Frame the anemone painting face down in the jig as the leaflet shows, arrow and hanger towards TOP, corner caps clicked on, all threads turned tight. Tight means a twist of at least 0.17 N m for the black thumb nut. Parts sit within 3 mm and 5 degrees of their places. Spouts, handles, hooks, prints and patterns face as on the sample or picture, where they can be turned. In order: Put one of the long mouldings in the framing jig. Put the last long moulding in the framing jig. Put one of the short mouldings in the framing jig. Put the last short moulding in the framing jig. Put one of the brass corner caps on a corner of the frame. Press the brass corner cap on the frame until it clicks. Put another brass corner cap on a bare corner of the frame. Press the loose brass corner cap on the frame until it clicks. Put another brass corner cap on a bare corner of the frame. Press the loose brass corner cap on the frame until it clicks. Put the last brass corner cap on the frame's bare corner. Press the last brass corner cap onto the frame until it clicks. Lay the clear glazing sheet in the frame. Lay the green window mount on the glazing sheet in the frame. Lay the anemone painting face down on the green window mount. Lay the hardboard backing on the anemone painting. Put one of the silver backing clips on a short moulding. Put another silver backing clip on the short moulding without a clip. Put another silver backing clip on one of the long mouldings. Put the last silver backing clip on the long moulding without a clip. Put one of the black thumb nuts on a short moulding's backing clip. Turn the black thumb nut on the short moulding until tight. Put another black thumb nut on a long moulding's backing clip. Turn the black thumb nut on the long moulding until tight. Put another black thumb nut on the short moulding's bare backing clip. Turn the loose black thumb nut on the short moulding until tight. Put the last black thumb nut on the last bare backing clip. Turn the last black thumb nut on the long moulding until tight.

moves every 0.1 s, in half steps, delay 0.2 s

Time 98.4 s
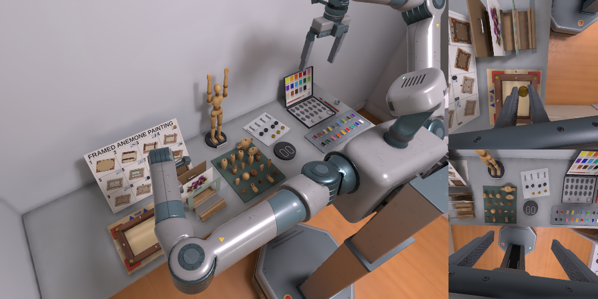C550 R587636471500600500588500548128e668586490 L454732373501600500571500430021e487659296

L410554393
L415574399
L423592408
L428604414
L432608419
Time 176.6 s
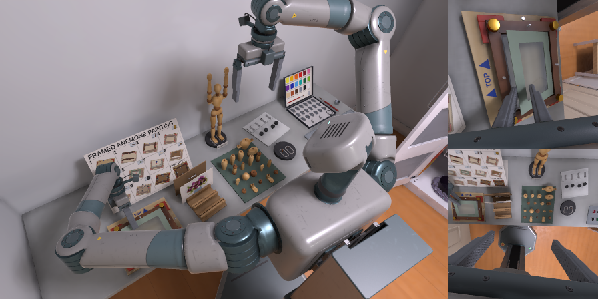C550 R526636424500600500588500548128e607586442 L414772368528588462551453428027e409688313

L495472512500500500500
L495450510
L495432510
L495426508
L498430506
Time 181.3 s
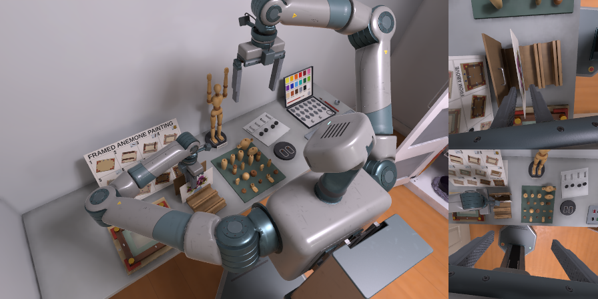C550 R526636424500600500588500548128e607586442 L470753410500600500566500424030e415689346

hold
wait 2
L502474500
L502446500
L502414500e493452512
L506392494e493436516
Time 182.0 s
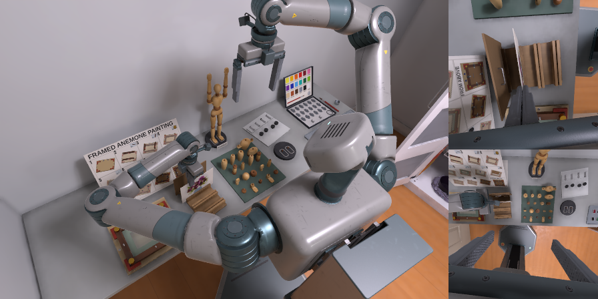C550 R526636424500600500588500548128e607586442 L470751410500600500566500424000e415689346

L513374483
L524364468
L534358454e493398510
L540358447e493390508
L542358443e496376502
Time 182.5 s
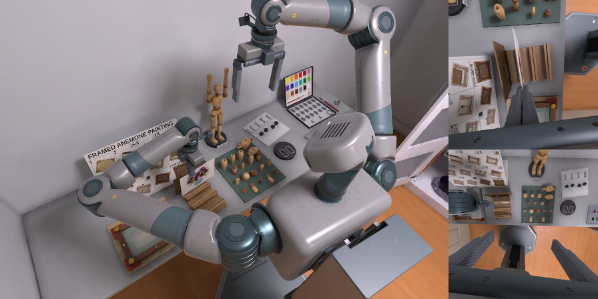C550 R526636424500600500588500548128e607586442 L472729408500600500566500425000e413678348

L543360441e502374498
L541360439498498500500e506382496
L539368439498494502500e508392495
L524392444496482504500e509402487
L508422448494470506500e508408475
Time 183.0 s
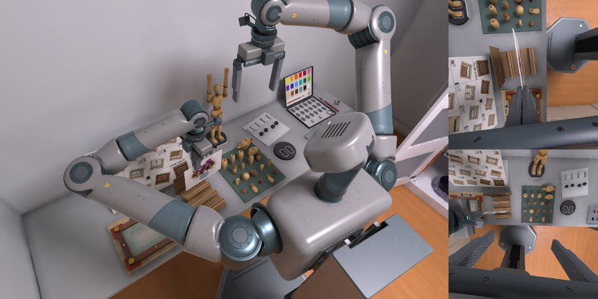C550 R526636424501600500588500548128e607586442 L480702397500600501566501425000e413655349

L491456457491458507500e504430470
L481484464491452509500
L472504472491448509500
L468516476491448509500
L465522479491448509500
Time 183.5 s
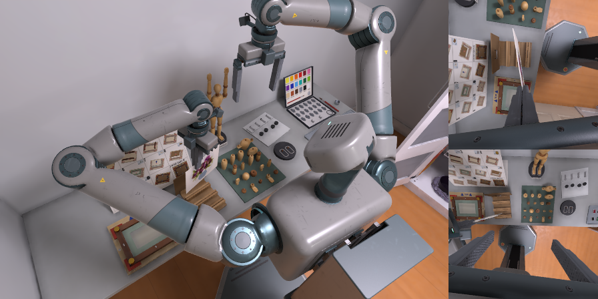C550 R526636424500600500588500548128e607586442 L480690388495600496581501441000e414638344

L465526479491448511500
L465528481493448512500
L467530481493448512500
L467530481493448512500
L465530481493448512500
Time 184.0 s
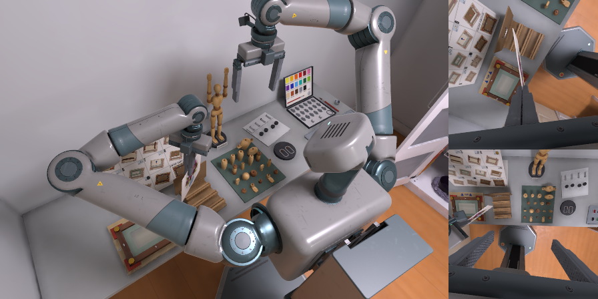C550 R526636424500600500588500548128e607586442 L473695384492599488596505473000e413638340

L465528481491448511500
L467528481491448511500e492500477
L467528481491448509500e496488474
L467528481493448512500e496488474
L467528481493448512500
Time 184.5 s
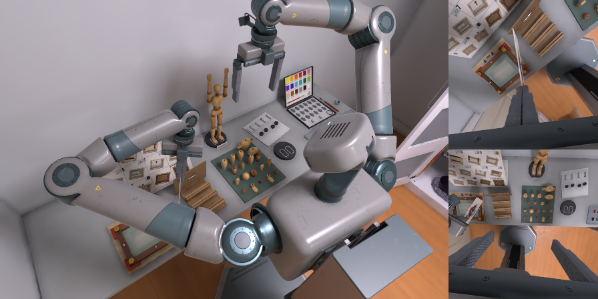C550 R526636424500600500588500548128e607586442 L465702381491597479599511508000e411641337

L467528481493450512500
L467528481493450512500
L467530481493448512500
L469528482493448512500
L469528482493448510500
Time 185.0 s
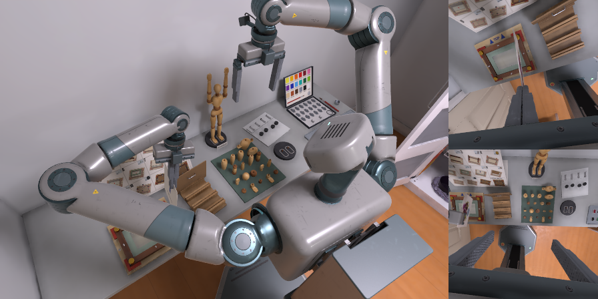C550 R526636424500600500588500548128e607586442 L459707377492595471589519540000e410641332

L469528482493448510500
L469530482493448512500
L471530484493448512500
L473532484491448511500
L477534486491450511500e495516488
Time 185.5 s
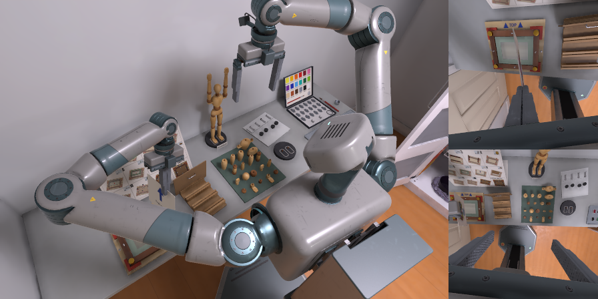C550 R526636424500600500588500548128e607586442 L452714374498593464568527568000e409645327

L481538487493448512500e497512488
L483540487493450512500
L483540489493448512500
L483540489493448510500
L483540489493448510500
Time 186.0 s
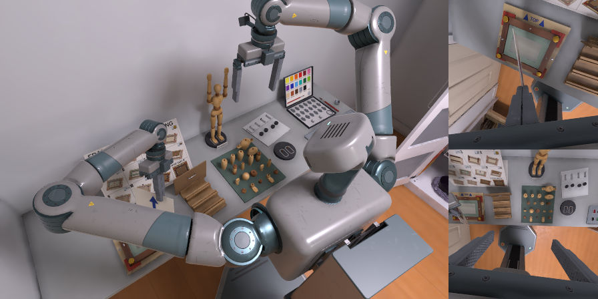C550 R526636424500600500588500548128e607586442 L447721371504591460539536585000e408648323

L483540489493448512500
L483540489493448512500
L483540491493448512500
L483540491493448512500
L483540491491448511500
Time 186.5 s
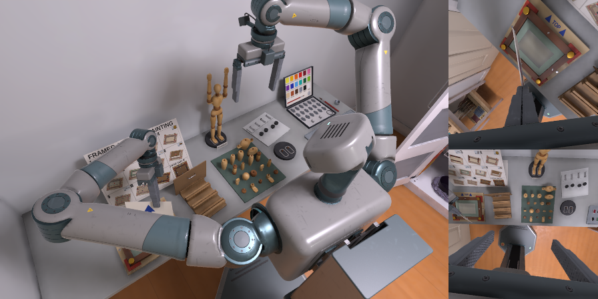C550 R526636424500600500588500548128e607586442 L443729369513590458505542591000e407652320

L483542491491448509500
L483540491493450510500
L483540491493450512500
L485540491493450512500
L484536493493452512500
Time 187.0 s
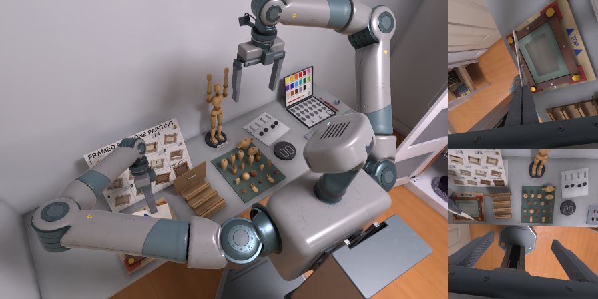C550 R526636424500600500588500548128e607586442 L440738368522588459471546584000e406656316

L490526495495466508500
L494514498498480504500
hold
hold
hold
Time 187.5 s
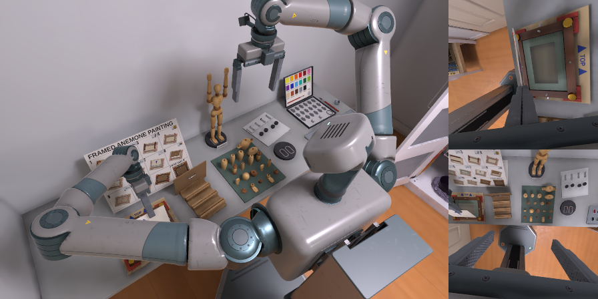C550 R526636424500600500588500548128e607586442 L437744367527588462449547572000e406659312

L504510502498502504500
L504522506495506508500
L503530510493506512500
L503532510493506512500
L503530508
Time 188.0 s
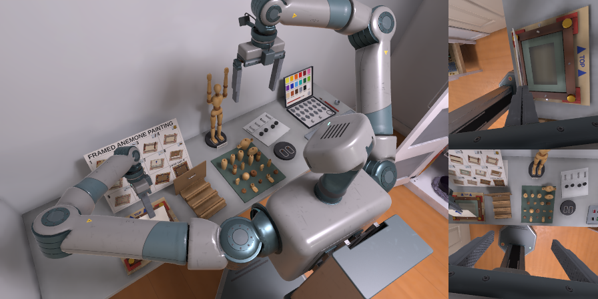C550 R526636424500600500588500548128e607586442 L437746367525588460448547572000e406660313

L502528504
L504520500498502502500
L504512498
L508504501
L510500503
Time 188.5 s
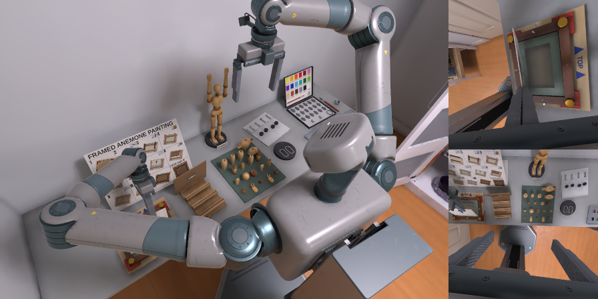C550 R526636424500600500588500548128e607586442 L437752369520588457448547572000e406662319

L508498501502498498500
L504500496504496494500
L497502492507494490500
L493504487509492489500
L495504488
